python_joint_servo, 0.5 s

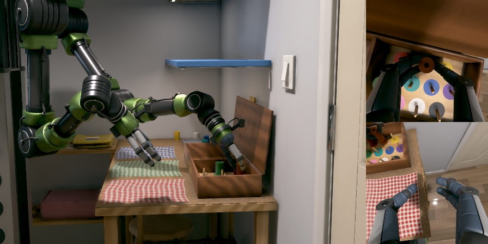R joints 49 -13 136 61 -115 63, 394 -360 144, 61 -4 -79, -8 -100 -1, 38, tips 0 -29 146, 12 27 146, -12 27 147. L joints -36 33 66 14 -52 119, 669 -180 70, 50 6 -87, 14 -99 1, 21, tips 0 20 145, 12 -19 146, -12 -18 147. Torso joints 578. Base. Camera 383 -1587 410, 7 99 -14, 100 -8 -1
right.servo_j([0.863, -0.225, 2.372, 1.066, -2.014, 1.103])
right.gripper.move(0.038)
right.move_thumb(0.000, -0.029, 0.146)
right.move_index(0.012, 0.027, 0.146)
right.move_middle(-0.012, 0.027, 0.147)
left.servo_j([-0.635, 0.573, 1.160, 0.250, -0.911, 2.083])
left.gripper.move(0.021)
left.move_thumb(0.000, 0.020, 0.145)
left.move_index(0.012, -0.019, 0.146)
left.move_middle(-0.012, -0.018, 0.147)
torso.move(0.578)
base.move(0.000, 0.000, 0.000)

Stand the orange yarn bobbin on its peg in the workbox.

left.servo_j([-0.634, 0.573, 1.159, 0.250, -0.910, 2.082])
left.gripper.move(0.025)
left.move_thumb(0.000, 0.023, 0.145)
left.move_index(0.012, -0.021, 0.146)
left.move_middle(-0.012, -0.020, 0.147)
